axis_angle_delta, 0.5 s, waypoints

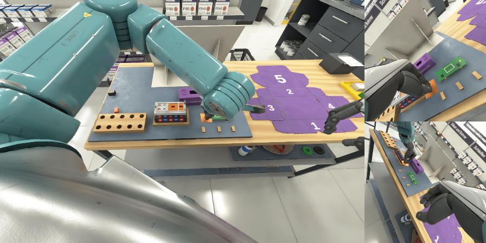R 444 -227 210, 0 0 -100, 57 82 0, 22, tips 15 28 124, 23 65 125, 6 65 125. L 429 89 109, 0 -1 -100, -80 -59 0, 0, tips 15 -41 125, 16 -54 126, 7 -44 67. Base. Camera 137 34 478, 50 27 -82, 47 -88 0

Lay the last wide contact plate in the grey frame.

right position: 0.0 0.0 0.0; gripper: 2.2; thumb: 0.0 0.0 0.0; index: 0.0 0.0 0.0; middle: 0.0 -0.1 0.0
left position: 0.0 -0.1 5.0; rotation: 0.38 0.90 -0.21 0.2; thumb: 0.1 -0.6 -0.2; index: 0.0 0.5 -0.2; middle: 0.0 0.0 0.1
